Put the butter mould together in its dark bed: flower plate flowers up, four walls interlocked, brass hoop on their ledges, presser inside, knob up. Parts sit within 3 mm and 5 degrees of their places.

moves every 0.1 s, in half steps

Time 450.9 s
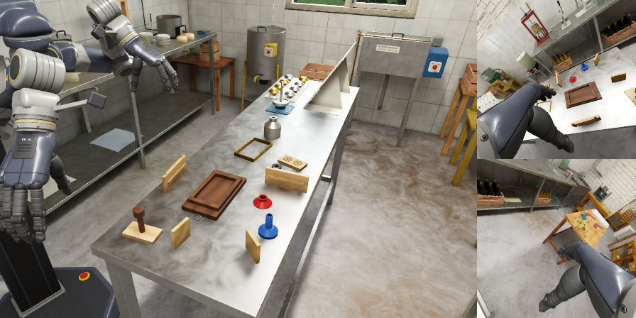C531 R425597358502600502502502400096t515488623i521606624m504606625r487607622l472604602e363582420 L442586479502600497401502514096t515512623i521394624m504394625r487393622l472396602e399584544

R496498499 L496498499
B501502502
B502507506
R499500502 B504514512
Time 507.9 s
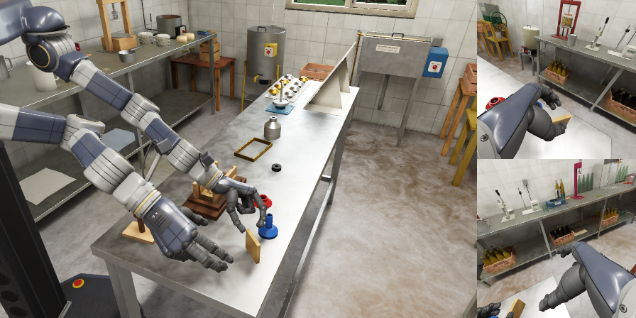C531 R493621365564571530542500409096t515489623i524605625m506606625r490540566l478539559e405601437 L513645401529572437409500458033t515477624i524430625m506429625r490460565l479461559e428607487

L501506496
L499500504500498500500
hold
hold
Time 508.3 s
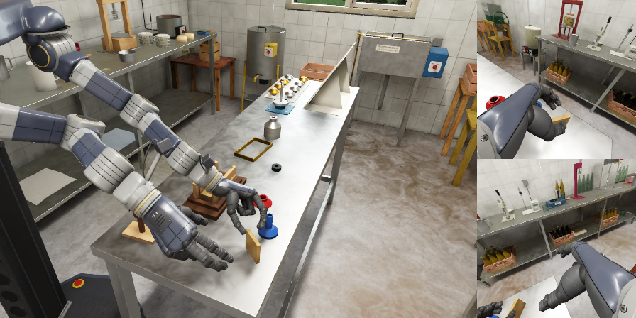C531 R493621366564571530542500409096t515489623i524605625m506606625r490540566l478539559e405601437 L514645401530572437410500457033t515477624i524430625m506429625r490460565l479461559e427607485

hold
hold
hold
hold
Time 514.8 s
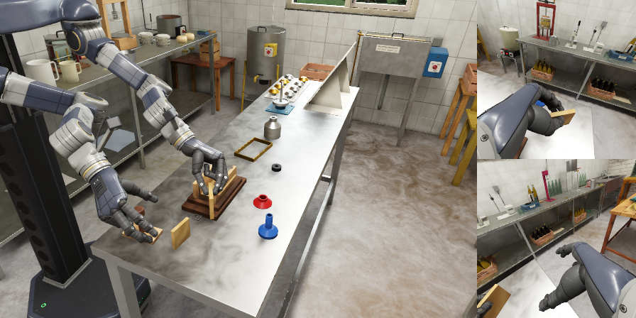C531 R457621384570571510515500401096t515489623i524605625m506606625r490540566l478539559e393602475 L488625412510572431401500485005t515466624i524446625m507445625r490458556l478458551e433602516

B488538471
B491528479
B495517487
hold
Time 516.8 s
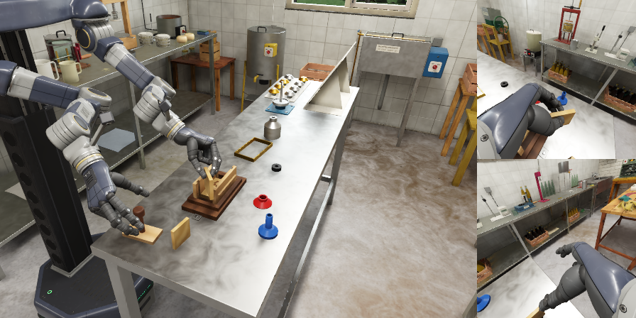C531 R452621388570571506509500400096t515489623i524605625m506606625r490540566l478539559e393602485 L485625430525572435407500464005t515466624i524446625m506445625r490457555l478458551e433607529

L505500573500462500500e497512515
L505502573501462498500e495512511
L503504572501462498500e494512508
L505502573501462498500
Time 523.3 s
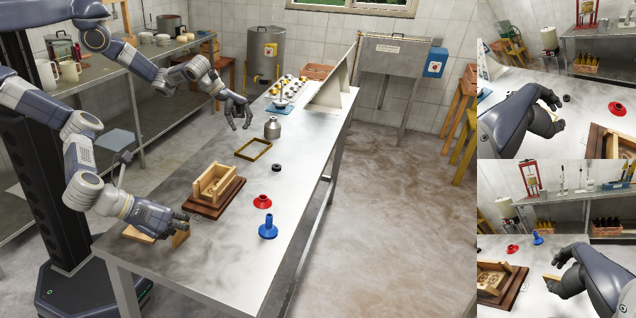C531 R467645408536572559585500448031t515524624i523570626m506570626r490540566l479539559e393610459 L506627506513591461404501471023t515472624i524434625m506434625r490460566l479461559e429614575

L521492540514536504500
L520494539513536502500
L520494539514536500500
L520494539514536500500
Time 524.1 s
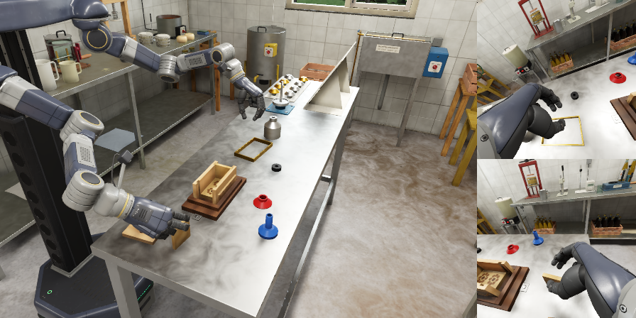C531 R467645408536572559585500448031t515524624i523570626m506570626r490540566l479539559e393610459 L515626524496598480403501525023t515472624i524434625m506434625r490460566l479461559e432603586

L518496538515534495500
L519496537513534494500
L516498534511532495500
L511498527509526494500
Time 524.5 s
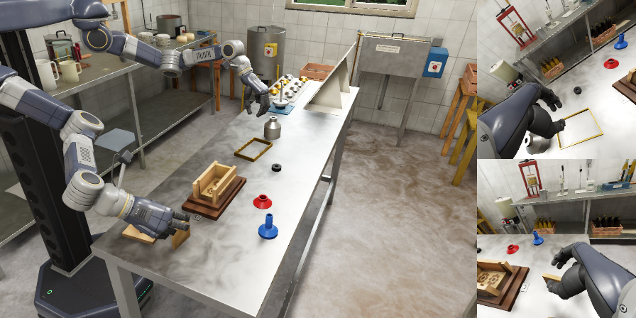C531 R467645408536572559585500448031t515524624i523570626m506570626r490540566l479539559e393610460 L520626533495599489412501548023t515472624i524434625m506434625r490460566l479461559e434598588

L505498518506518494500
hold
hold
L496498499
hold
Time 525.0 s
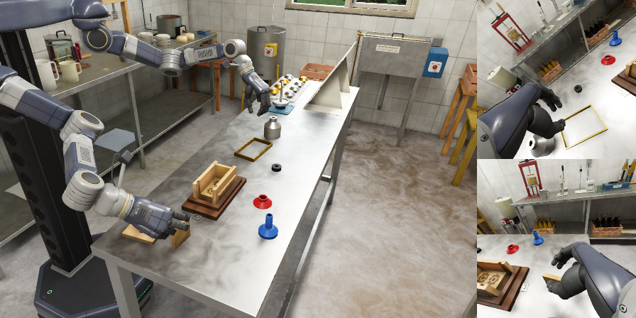C531 R467645408536572559585500448031t515524624i523570626m506570626r490540566l479539559e393610460 L520626534497600492415502553023t515472624i524434625m506434625r490460566l479461559e435597588

hold
L498498499
R498508499
R497528498
R497538498e496504495
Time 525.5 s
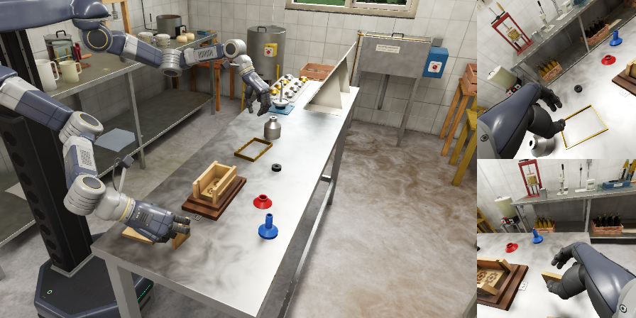C531 R467649408536572559585500448031t515524624i523570626m506570626r490540566l479539559e392611459 L521626534497600492415502553023t515472624i524434625m506434625r490460566l479461559e435597588

R497534498
R498522499
hold
hold
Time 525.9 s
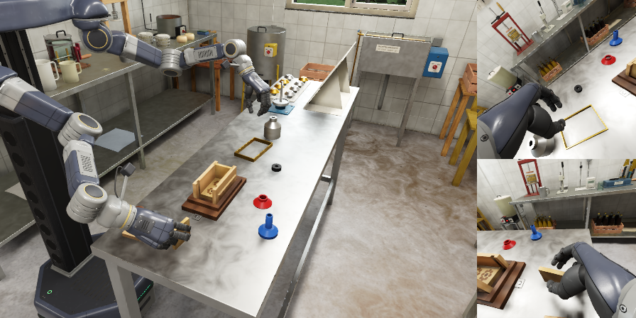C531 R467653408536572559585500448031t515524624i523570626m506570626r490540566l479539559e392612458 L521626534497600492415502553023t515472624i524434625m506434625r490460566l479461559e435597588

R496498499
hold
Rt500505500i500493500m500495500
hold
Rt500505500i500493500m500494500
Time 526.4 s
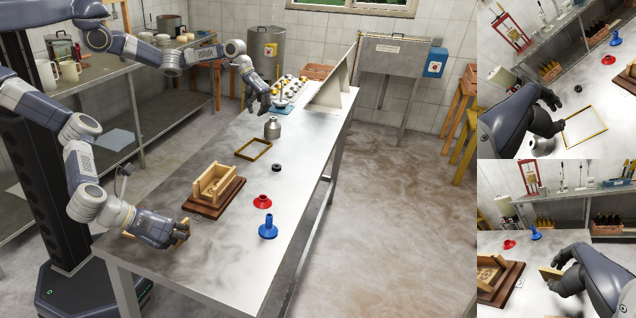C531 R467653408536572559585500448022t515528624i524564626m506566626r490540566l479539559e392612458 L521626534497600492415502553023t515472624i524434625m506434625r490460566l479461559e435597588

Rt500504500i500493499m500494500
Rt500504500i500493500m500494500
Rt500504500m500494500
Rt500504500i500497500m500495500
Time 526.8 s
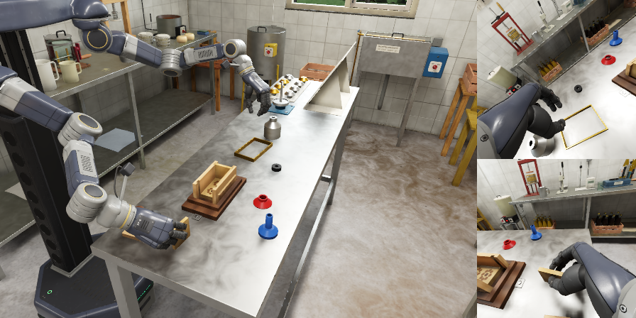C531 R467653408536572559585500448010t515532624i524557626m506559626r490540566l479539559e392612458 L520626534497600492415502553023t515472624i524434625m506434625r490460566l479461559e435597588

Rt500504500
Rt500505500
Rt500503499i500497499m500498499
Rt501508497i499494498m500495497r500500498l500500499
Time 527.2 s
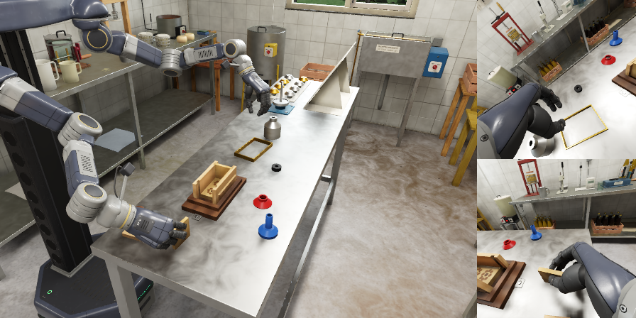C531 R467653408536572559585500448007t515534625i524556626m506557626r490540566l479539559e392612458 L520626534497600492415502553023t515472624i524434625m506434625r490460566l479461559e435597588

Rt501511496i498491497m500493496r500500497l501500497
R497490501i498493497m500494497
R497472501t501513496r500500497l501501497
R498450499t502513496r500500497l500500498
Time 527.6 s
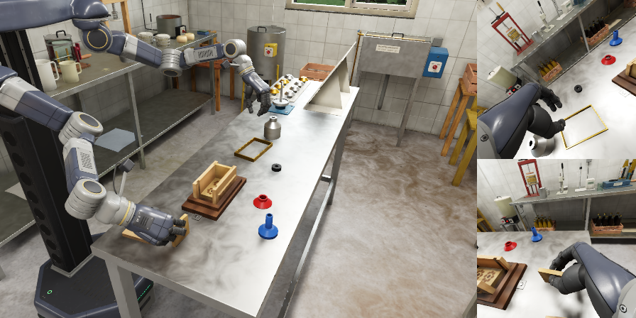C531 R467649408536572559585500448006t515535624i523555625m507556625r490540562l479540556e392611459 L521626534497600492415502553023t515472624i524434625m506434625r490460566l479461559e435597588

R498428499i499493498l500500498
R497414501r500500497l500500498
R497410501e522466503
R498422499r500501497l500501498e522466500
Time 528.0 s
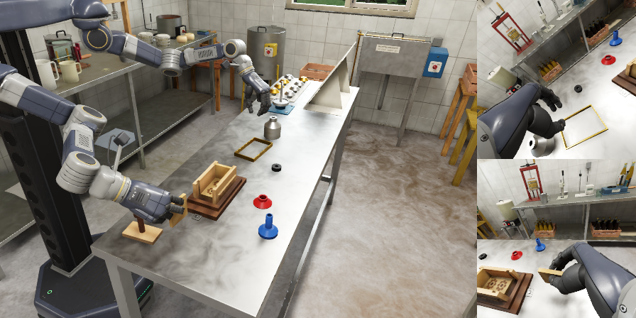C531 R467631408536572559585500448005t515535624i524555626m507556625r490540559l479540553e396606460 L520625534497600492415502553023t515472624i524434625m506434625r490460566l479461559e435597588

R498442499
R497466498
R497486498t502512496r500501498l500501499
R497496498501500498500
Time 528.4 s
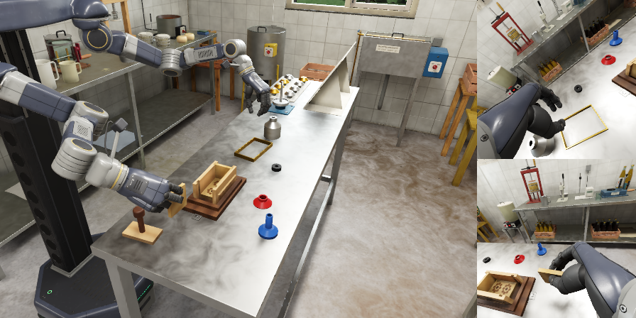C531 R467625408536572559585500448005t515535624i524555626m507556625r490541557l478541552e398603460 L521626534497600492415502553023t515472624i524434625m506434625r490460566l479461559e435597588

hold
Rr499502499l500501499
R497500501 B500504500
B499515501
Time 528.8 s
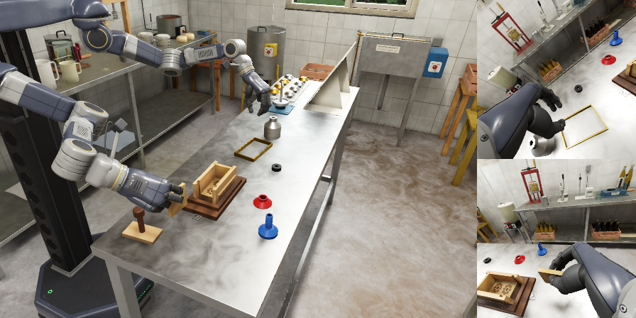C531 R467625408537572560585500448005t515535624i524555626m507556625r490543556l478542551e398603461 L521625535497600492415502553023t515472624i524434625m506434625r490460566l479461559e435597589

B498528501
R501496510 B498534501
B498529501
B499516501
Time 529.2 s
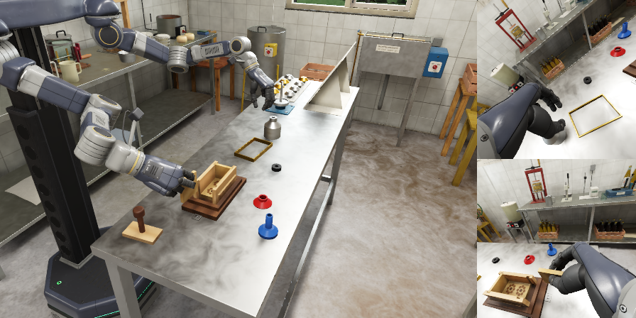C531 R473625423536572559586500448005t515535624i524555626m507556625r490543556l478542551e402603473 L526626550496600491415502552023t515472624i524434625m506434625r490460566l479461559e439597601

hold
L488490478503502499500
hold
hold
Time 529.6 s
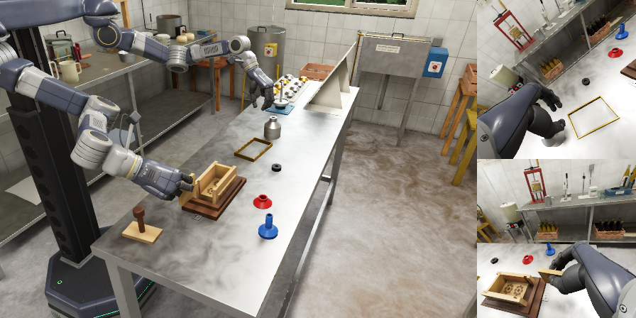C531 R471626419537571560585500448005t515535624i524555626m507556625r490543556l478542551e403603473 L525625546497600493416501554023t515472624i524434625m506434625r490460566l479461559e440597601

hold
hold
hold
hold
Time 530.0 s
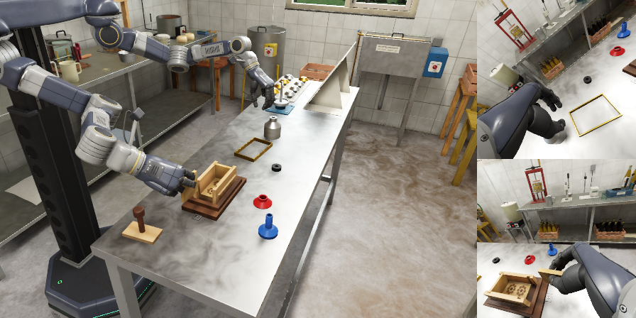C531 R473625422536572559586500448005t515535624i524555626m507556625r490543556l478542551e403603474 L526626549496600492415501553023t515472624i524434625m506434625r490460566l479461559e439597602

hold
R498498503500508500500 L497498498
R498498513500518500500
R500498522500526500500 L498498503
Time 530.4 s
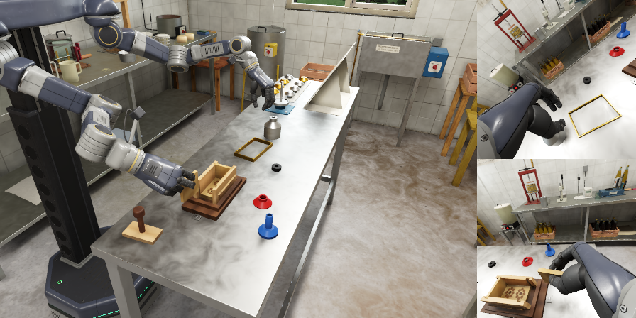C531 R473625423542572556580500441005t515535624i524555626m507556625r490543556l478542551e402604477 L525626548496600492415501553023t515472624i524434625m506434625r490460566l479461559e439597601

R501500524500532500500
R500500526498536499500
R501500524498536499500
R501498524500536500500e475500567
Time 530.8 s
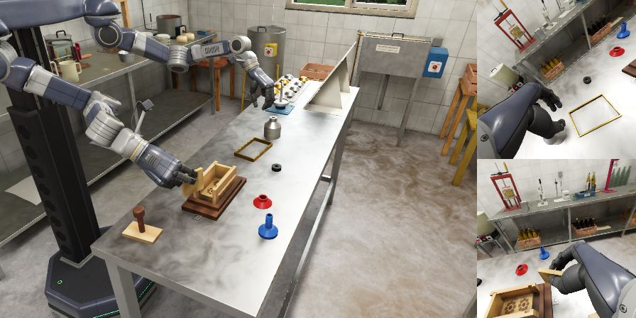C531 R474625428555572543562499421005t515535624i524555626m507556625r490543556l478542551e396607492 L525626548496600492415501553023t515472624i524434625m506434625r490460566l479461559e439597601

R501498524500536500500e475494567
R502500526500536500500e471492565
R502500526500538500500e473484563
R502500526500538500500e476476561
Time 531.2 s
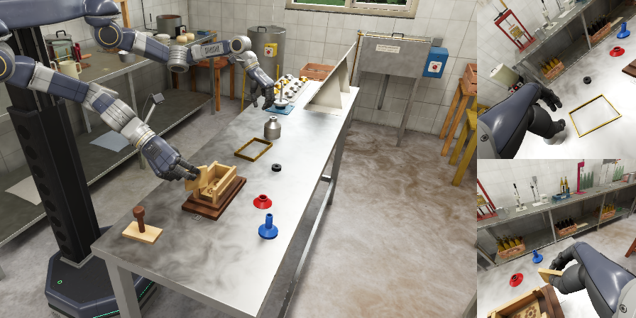C531 R475626433565572526537500407005t515535624i524555626m507556625r490543556l478542551e390605507 L525626548496600492415501553023t515472624i524434625m506434625r490460566l479461559e439597601

R501500524500536500500e480466559
R501500524500536500500
R502502526500538500500
R503504528500538500500
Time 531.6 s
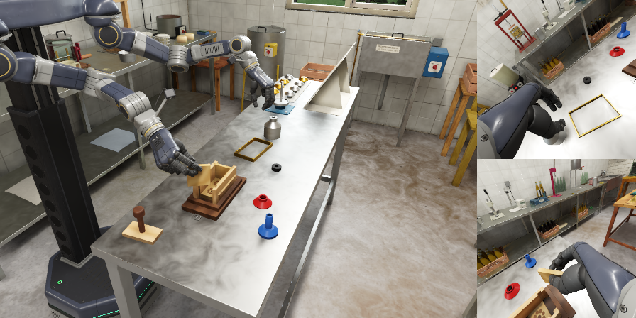C531 R476626438569572507510500401005t515535624i524555626m507556625r490543556l478542551e386596519 L525626548496600492415501553023t515472624i524434625m506434625r490460566l479461559e439597601

R503502528499536502500
R504502527499536502500
R503502524500538500500
R503504521498538499500t503513496m499496499e496522492
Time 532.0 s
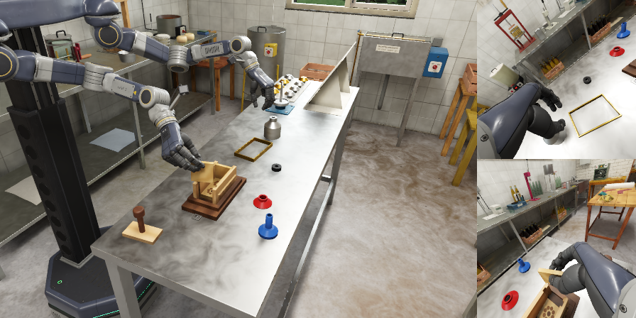C531 R478627444568572488484499401005t515535624i524555626m507556625r490543556l478542551e384593524 L525626548496600492415501553023t515472624i524434625m506434625r490460566l479461559e439597601

R502506523498538499500
R502506523500536500500
R502510518500534500500
R501512513498524499500t502511496
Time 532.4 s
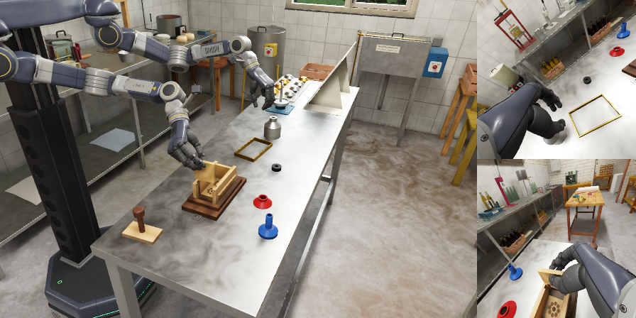C531 R479629448563572470459498409005t515535624i524555626m506556626r490543556l478542551e385596520 L525626548496600492415501553023t515472624i524434625m506434625r490460566l479461559e440597601

R498514506498514499500
R498510503501506498500i499494497
R497504501503502499500
R497502501t502512496i498493497m500495498
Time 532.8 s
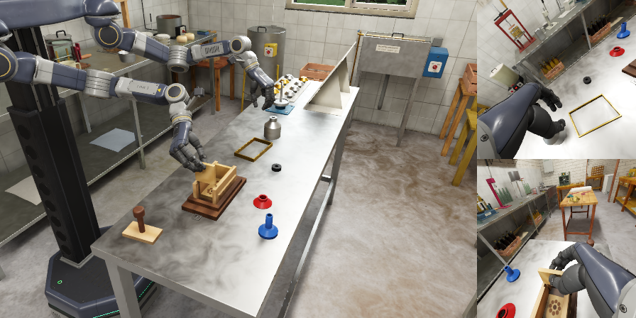C531 R479631449562572468455498411005t515535624i524555625m506556626r490543556l478542551e386597519 L525625548496600492415501553023t515472624i524434625m506434625r490460566l479461559e439597601

hold
R498500499500500500500t502512496i498492497
R497498498m500495497
hold
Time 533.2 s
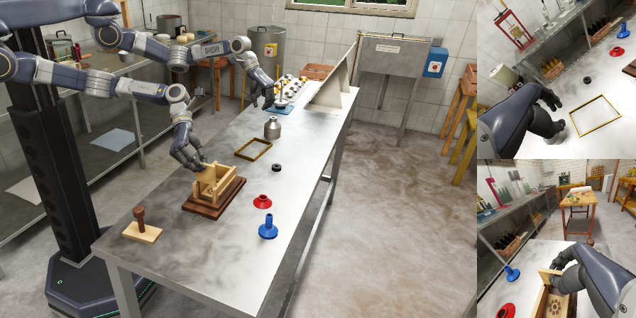C531 R479631449561572468455498411005t515535624i524555625m506556625r490543556l478542551e386597518 L525626548496600492415501553023t515472624i524434625m506434625r490460566l479461559e439597601

hold
hold
R499502502500502500500
R499506504499502502500
